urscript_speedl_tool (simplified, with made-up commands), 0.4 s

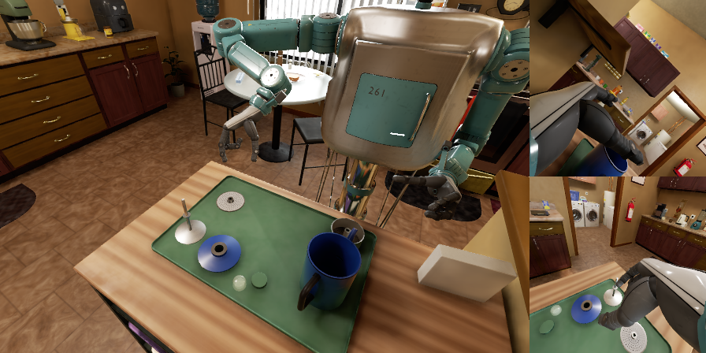R -58 385 549, 4 86 -51, -100 1 -5, 42, tips 15 7 124, 16 84 125, 6 44 74. L 345 370 406, -98 -8 -15, -16 12 98, 96, tips 15 12 123, 21 -106 124, 4 -106 125. Camera 656, 2 63 77, 100 -3 0

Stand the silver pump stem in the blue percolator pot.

right: speedl(in_tool([-0.049, 0.203, 0.096, 0.28, 0.08, -0.42]), a=5)
right: rq_move(209)
right: set_thumb([0.000, 0.031, 0.000])
right: set_index([0.000, -0.029, 0.000])
right: set_middle([0.000, 0.000, 0.000])
left: speedl(in_tool([0.000, 0.000, 0.000, 0.00, 0.00, 0.00]), a=5)
left: rq_move(0)
left: set_thumb([0.000, 0.000, 0.000])
left: set_index([0.000, 0.000, 0.000])
left: set_middle([0.000, 0.000, 0.000])
